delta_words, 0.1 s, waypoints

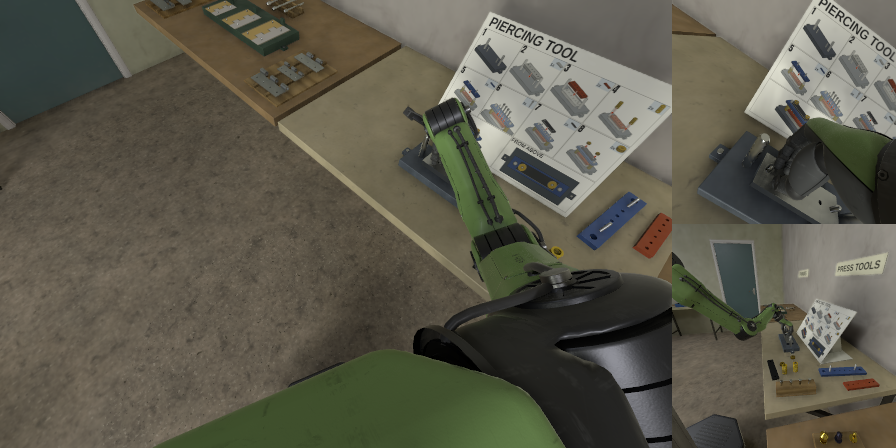R 272 612 571, -4 100 1, 74 2 68, 8, tips 17 34 124, 24 57 125, 7 58 125, -10 40 66. Base. Camera 667, 0 86 52, 100 0 0

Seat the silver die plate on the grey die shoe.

R right 1 down 2 near 1 tipnear 1 open 6t501501501i500506501m500501501r500500500 B500500500
